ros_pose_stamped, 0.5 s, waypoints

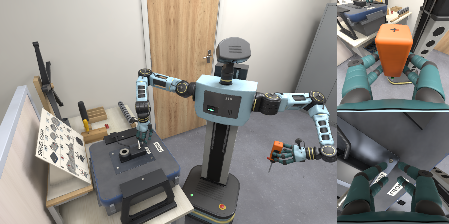R 340 -374 901, 0 -1 -100, -100 7 0, 21, tips 18 -19 131, 19 18 131, -19 17 131, -19 -18 131. L 155 326 894, -5 -91 -41, -100 6 0, 35, tips 18 27 130, 19 -24 130, -19 -25 130, -19 26 131. Base. Camera 1077 141 1635, -77 -37 -52, -43 90 -2
right_pose: {position: {x: 0.3403, y: -0.3739, z: 0.9006}, orientation: {x: 0.681, y: -0.732, z: 0.004, w: 0.003}}
right_gripper: {position: 0.0208}
right_thumb: {thumb_x: 0.0185, thumb_y: -0.0185, thumb_z: 0.1314}
right_index: {index_x: 0.0186, index_y: 0.0185, index_z: 0.1315}
right_middle: {middle_x: -0.0186, middle_y: 0.0175, middle_z: 0.1310}
right_ring: {ring_x: -0.0186, ring_y: -0.0180, ring_z: 0.1309}
left_pose: {position: {x: 0.1549, y: 0.3262, z: 0.8939}, orientation: {x: 0.577, y: -0.610, z: 0.373, w: 0.395}}
left_gripper: {position: 0.0351}
left_thumb: {thumb_x: 0.0184, thumb_y: 0.0270, thumb_z: 0.1304}
left_index: {index_x: 0.0186, index_y: -0.0243, index_z: 0.1298}
left_middle: {middle_x: -0.0186, middle_y: -0.0253, middle_z: 0.1299}
left_ring: {ring_x: -0.0186, ring_y: 0.0260, ring_z: 0.1308}
base: {forward: 0.0000, left: 0.0000, turn_left: 0.000}

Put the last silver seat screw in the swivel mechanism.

right_pose: {position: {x: 0.3249, y: -0.3675, z: 0.9223}, orientation: {x: 0.415, y: -0.909, z: 0.016, w: 0.034}}
right_gripper: {position: 0.0212}
right_middle: {middle_x: -0.0186, middle_y: 0.0178, middle_z: 0.1311}
right_ring: {ring_x: -0.0186, ring_y: -0.0187, ring_z: 0.1309}
left_pose: {position: {x: 0.2213, y: 0.3528, z: 1.0181}, orientation: {x: 0.653, y: -0.530, z: 0.421, w: 0.341}}
left_gripper: {position: 0.0201}
left_thumb: {thumb_x: 0.0174, thumb_y: -0.0010, thumb_z: 0.1194}
left_index: {index_x: 0.0216, index_y: 0.0148, index_z: 0.1088}
left_middle: {middle_x: -0.0156, middle_y: 0.0157, middle_z: 0.1069}
left_ring: {ring_x: -0.0156, ring_y: -0.0131, ring_z: 0.1117}
base: {forward: 0.0001, left: 0.0002, turn_left: 0.000}
